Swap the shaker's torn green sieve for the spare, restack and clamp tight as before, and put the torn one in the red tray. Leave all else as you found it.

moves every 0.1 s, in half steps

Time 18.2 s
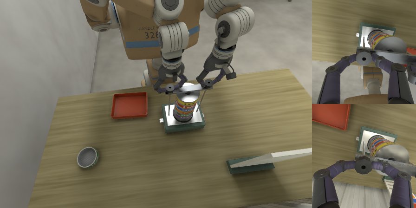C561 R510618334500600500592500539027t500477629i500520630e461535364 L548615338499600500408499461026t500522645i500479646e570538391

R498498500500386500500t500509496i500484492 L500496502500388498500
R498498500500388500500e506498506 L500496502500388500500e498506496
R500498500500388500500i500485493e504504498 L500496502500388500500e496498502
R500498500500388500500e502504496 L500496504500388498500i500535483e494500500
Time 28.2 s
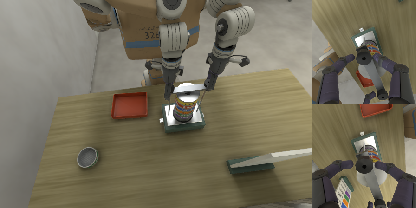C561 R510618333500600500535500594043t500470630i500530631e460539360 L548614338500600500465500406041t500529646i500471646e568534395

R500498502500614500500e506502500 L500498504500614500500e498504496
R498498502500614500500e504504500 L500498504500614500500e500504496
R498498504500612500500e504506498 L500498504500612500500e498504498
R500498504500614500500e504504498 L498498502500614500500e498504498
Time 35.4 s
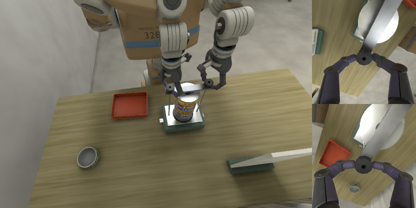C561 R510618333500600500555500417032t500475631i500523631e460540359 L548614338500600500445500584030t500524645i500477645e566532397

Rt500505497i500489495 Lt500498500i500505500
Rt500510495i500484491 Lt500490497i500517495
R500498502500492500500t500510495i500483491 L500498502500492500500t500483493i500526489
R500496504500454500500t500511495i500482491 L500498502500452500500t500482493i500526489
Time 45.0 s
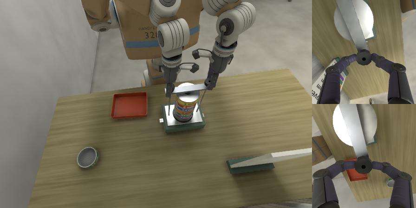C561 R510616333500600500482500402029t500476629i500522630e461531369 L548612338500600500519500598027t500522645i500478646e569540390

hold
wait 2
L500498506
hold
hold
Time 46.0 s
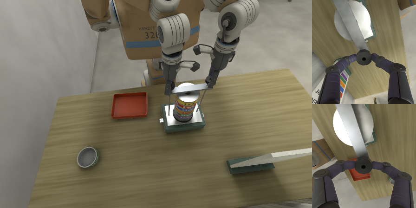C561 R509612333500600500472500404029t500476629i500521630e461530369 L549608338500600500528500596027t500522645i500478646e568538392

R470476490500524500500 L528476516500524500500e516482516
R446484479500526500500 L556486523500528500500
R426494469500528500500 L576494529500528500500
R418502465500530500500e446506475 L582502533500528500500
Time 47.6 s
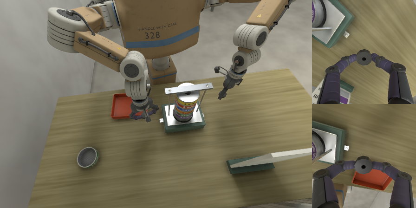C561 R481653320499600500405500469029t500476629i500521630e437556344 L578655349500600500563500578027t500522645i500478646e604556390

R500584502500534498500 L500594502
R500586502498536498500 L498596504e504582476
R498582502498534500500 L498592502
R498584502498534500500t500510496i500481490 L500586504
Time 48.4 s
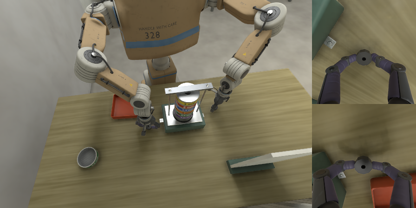C561 R481689320499600501402499517029t500476630i500521630e442583339 L578688349500600500564500577027t500522645i500478646e603582384

R500530502498508498500 L498516502e496526496
R500520502498502500500 Le498518498
R500516502 L500500502
hold
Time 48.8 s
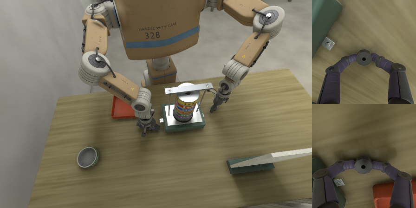C561 R481693320500600500402500519029t500476629i500521630e443588339 L578690349500600500564500577027t500522645i500478646e603585384

L500498504i500528488
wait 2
Rt500508497i500486494 Lt500486496i500521492
Rt500503499i500495498 L500496502t500495499i500508498
Rt500499500i500501500 Lt500501500i500499500
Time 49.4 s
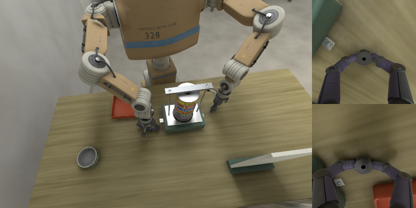C561 R481693320500600500402500519030t500475629i500521630e443588339 L578689349500600500564500577028t500523646i500478646e604585384

Rt500497500i500503500 Lt500503500i500497500
Rt500495501i500504500 Lt500505500i500495500
R498494502t500493502i500507500 L500494502t500502500i500498500
R498482502t500495500 L500482502t500507500i500492500
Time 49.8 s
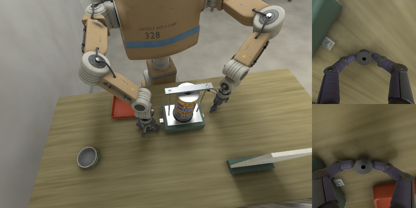C561 R481693320500600500402500519039t500470630i500526630e443588339 L578689349500600500564500577036t500527646i500474646e604585384

R500468502t500499499i500504500 L498468502t500519500i500481500
R500452504500504498500 L498456502500500502500t500530500i500470500
R500438506500508498500t500502500 L498452502502498506500t500534500i500465500
R502426508502518498500e488452504 L496458500504494514500t500525500
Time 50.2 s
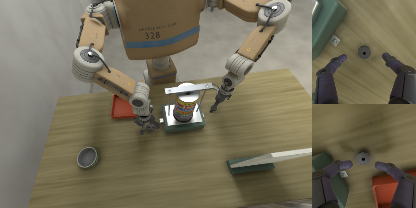C561 R481684320501600500403501522044t500469630i500530630e439581339 L577681349498600500563501578091t500555647i500447647e606580385

R504418512504528498500 L492468498506490522500t500512499
R504412514506532496500 L490476496508486528500
R502410514506532496500 L490480496508486530500
R502410512506534496500 L490480498506486530500
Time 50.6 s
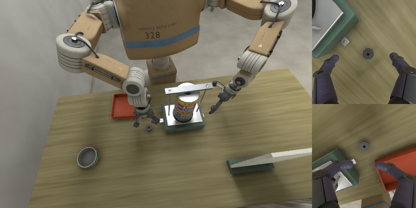C561 R482665323504600502410503544043t500470630i500530630e434570340 L575676348478598505555508583116t500567646i500434647e611580389

R504408514506534496500 L488480498506486532500
R504408516506534496500 L488480498508486534500
R504410514506534496500 L490480496508486532500
R504408514506534496500e488446520 L490480496506486532500
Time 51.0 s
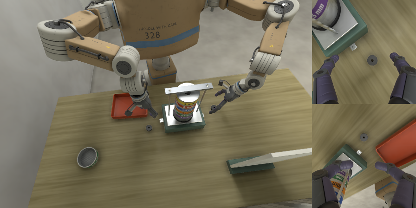C561 R483648325508600504423504563043t500470630i500530630e429560343 L572672347458590506544514589117t500567646i500434647e616583392

R504412514504532496500e492442524 L488482498506486532500
R504410514504534496500e492442528 L488480498508486532500
R504410514506534496500e494446530 L488480498508486530500
R508412514506532496500e500452528 L488482498506486532500
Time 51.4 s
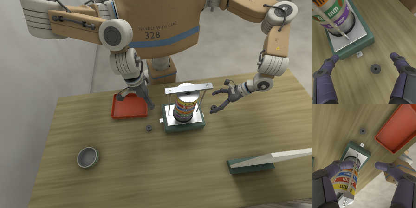C561 R484626328513599504444504583043t500470630i500530630e426547349 L569667346435576505529518594117t500567646i500434647e620588395

R514420514506532496500e508454528 L488482498506486532500
R528438516504528496500e520464522 L488480498508486532500
R544450514504524496500 L488480498508486532500
R562468513504522496500 L488482500506486532500
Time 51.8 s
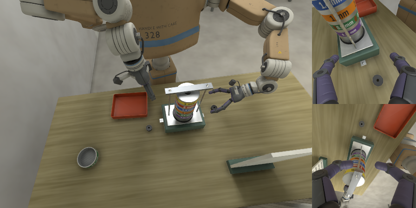C561 R490612331517598504464502593043t500470630i500530630e429539354 L566663345418558501514517597117t500567646i500434647e622595398

R576484513502520496500 L488482498506486532500
R586494513502518498500 L486482498508486532500
R592500513502516498500 L486482498508484532500
R596504515502516496500 L486482500506484532500
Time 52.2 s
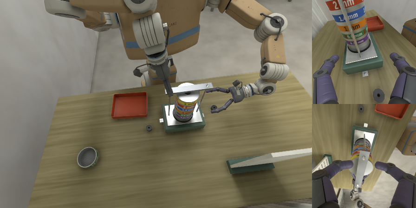C561 R509610333519598504477501597043t500470630i500530630e445540354 L564659344407537494499513599117t500567646i500434647e623603402

R592504513500516496500 L484482500506486532500
R578508511500512496500 L482480500508486532500
R558512509500510496500 L484480498506486530500
R534518506500506498500 L480482498506486528500
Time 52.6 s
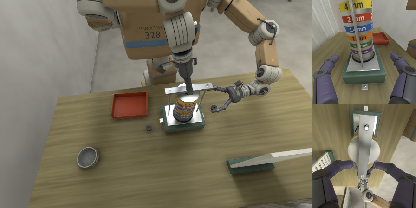C561 R527612335521598503487500599043t500470630i500530630e461543357 L561655343402515486487506599117t500567646i500434647e623612407

R516522504 L472486496506488526500
R504528502500502498500 L466488494504492520500
R500532502 L460490494502494512500
R498530502 L450494493500496506500
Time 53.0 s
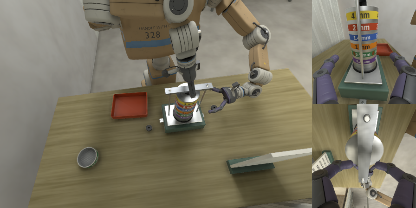C561 R530618336521598503489500599043t500470630i500530630e463547355 L555653341402502480480501598117t500567646i500434647e620620410

R496526502 L446496493
R496514502 L442496491
R496504502 L438496489500500500500
L436496489
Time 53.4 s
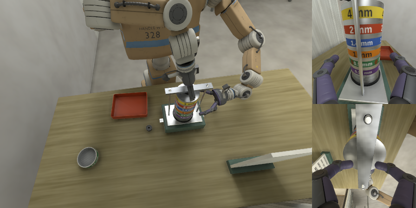C561 R530623336522598503489500599043t500470630i500530630e462549354 L542652338402500479479500598117t500567646i500434647e616624408

L440498491
L450498493e480506484
L464496494
L478496498
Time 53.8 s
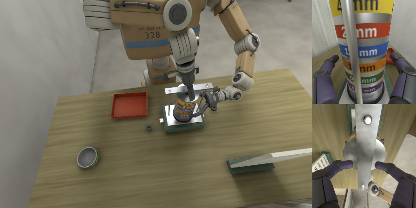C561 R530623336522598503489500599043t500470630i500530630e462549354 L531652336402500479479500598117t500567646i500434647e611626405

hold
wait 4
R496498502
L496496500
R496498502
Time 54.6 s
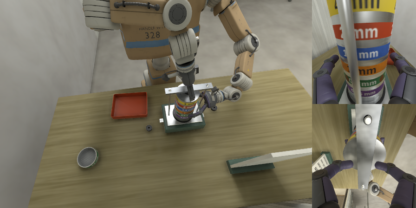C561 R530623336522598503489500599043t500470630i500530630e462549354 L531652336402500479479500598117t500567646i500434647e611626405

hold
hold
R496498502t500507500i500494500
Rt500513500i500488500
R496498502500502500500t500512500i500488500
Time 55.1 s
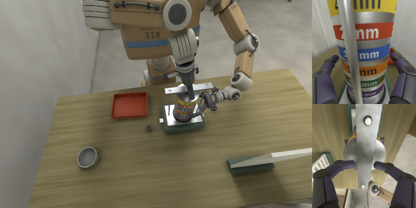C561 R530623335522598503489500599033t500476630i500525630e462549353 L530652336402500479479500598117t500567646i500434647e611626405

Rt500509500i500489500
Rt500495500i500499500
R496498502t500497498i500495497
Rt500500497i500491495
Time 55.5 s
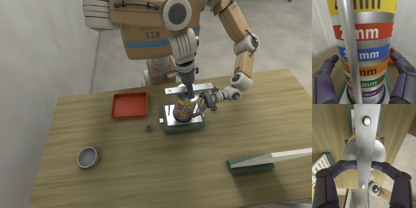C561 R530623335522598502490500599026t500479631i500521632e462549353 L530652336402500479479500598117t500567646i500434647e611626405

R496496502t500504497i500489494
R496490500
R496482500t500507498i500488495
R498476500
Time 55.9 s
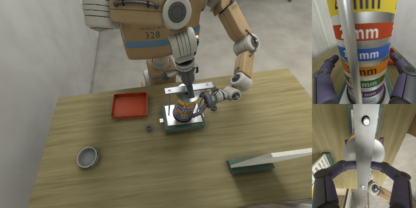C561 R529621336522598503489500599023t500479629i500519630e462548354 L530652336402500479479500598117t500567646i500434647e611626405

R498474500
R498474502
R496478502
R496486502
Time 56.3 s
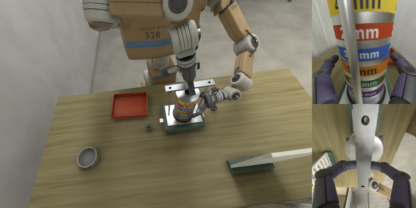C561 R529617336522598502490500599023t500479630i500518630e463546356 L530652336402500479479500598117t500567646i500434647e611626405

hold
hold
hold
R492494516 Lt500487501i500512500
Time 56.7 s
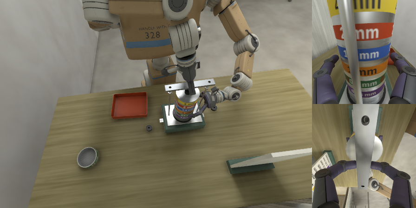C561 R529616335522598502490500599023t500479630i500518630e463546356 L530652336402500479479500598117t500567646i500434647e611626405

R486492532 L496496504
R481490556e474486496 L496494504t500489500i500512500
R475488576 Lt500495500i500511500
R471488588 Lt500502501
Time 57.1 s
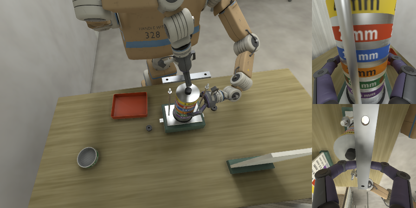C561 R526615347522598502490500599023t500479630i500518630e456543355 L530652336402500479479500598095t500556646i500445647e611626405

R471488594502498502500 Lt500487502i500529499
R471490596 Lt500471500i500547493
R473496590 Lt500464498i500551490
R475512578 Lt500462496i500554486
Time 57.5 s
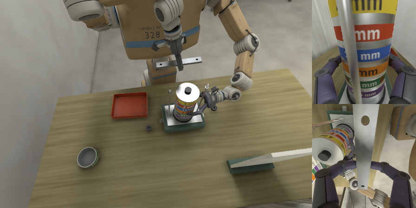C561 R520613366521598502489500599023t500479630i500518630e452541355 L530652336402500479479500598092t500557647i500448647e611626405

R479528562 Lt500460494
R485548546e512520490
R490564534 Lt500462495i500555485
R494578520 L498488502
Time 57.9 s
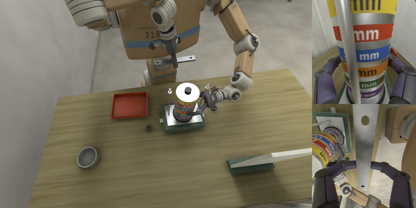C561 R517622376521598502489500599023t500479630i500518630e455545353 L530652336402500479479500598091t500556646i500448647e611626405

R496590508500500500500 L498476502
R496596502 L500464500
R496600504 L500456502
R496598504 L500442502
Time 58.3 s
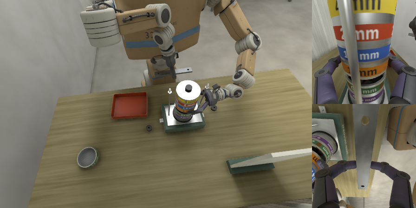C561 R517645378521598503489499599023t500479630i500518630e461559348 L531646336402500479479500598091t500556646i500448647e613625406

R496598502 L502430504
R498596500e516568490 L500424504
R496598500 L498418502
R496596500 L498418502
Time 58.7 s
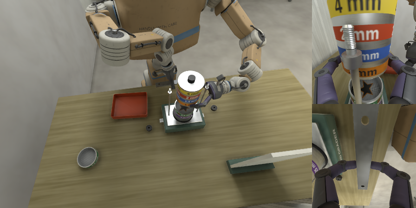C561 R517667377521598503489499599023t500479630i500518630e465575346 L531631336402500479479500598091t500556646i500448647e617622407

R498596502 L498418502
R498586502 L498420502
R496576500 L500420502e510470490
R496556500 L508428502e514468494
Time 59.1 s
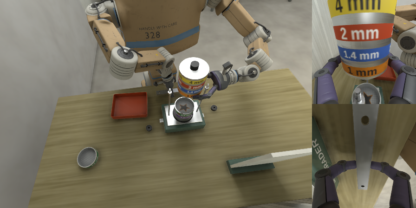C561 R517688378520598503489499599023t500479630i500518630e467591346 L531614336402500479479500598091t500556646i500448647e620616406

R498534500 L522446504
R498524502 L544466508
R498516502 L560480509
R498508502 L568492509
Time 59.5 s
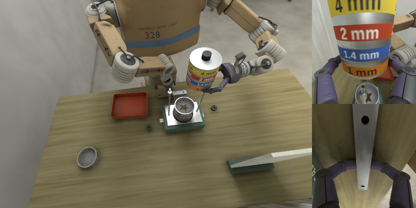C561 R517694378521598503489500599022t500479630i500518630e467597347 L541606337402500479479500598091t500556646i500448647e625612409

L572494509
L572496509
Rt500506497i500490496 L572496509
L564496509
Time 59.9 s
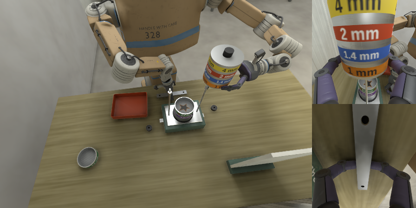C561 R517694378521598502489500599023t500479629i500518630e467597347 L557606339402500479479500598091t500556646i500448647e630607414

L554496509
L540496508
L524496504
L510496502
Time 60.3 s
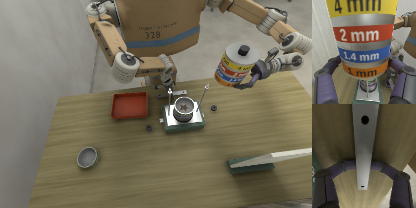C561 R517694378521598502489500599023t500479629i500518630e467597347 L567606340402500479479500598091t500556646i500448647e632604416

hold
hold
hold
hold
